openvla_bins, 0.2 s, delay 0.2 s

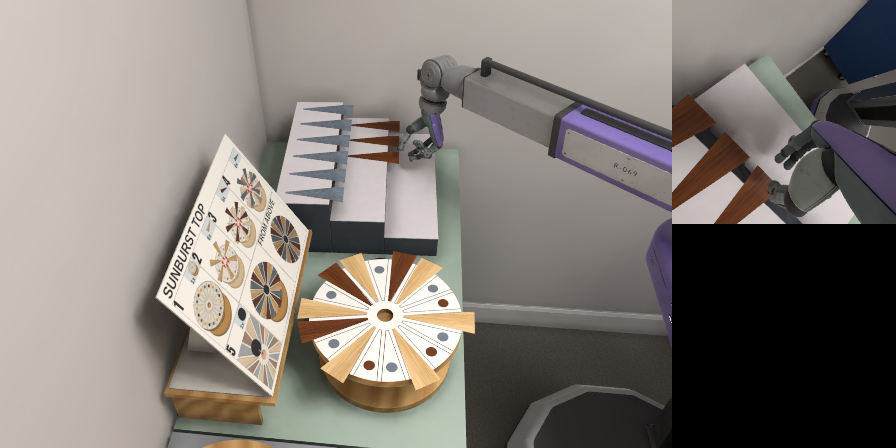R 182 -185 1593, -68 59 44, 73 50 47, 23, tips 15 29 122, 24 67 123, 6 67 123, -8 31 79, -18 33 70. Base. Camera 1109, -4 -72 -69

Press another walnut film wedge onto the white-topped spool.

128 128 128 128 128 128 65 128 128 128 128 128 128 128 128 128 128 128 128 128 128 128 128 128 128
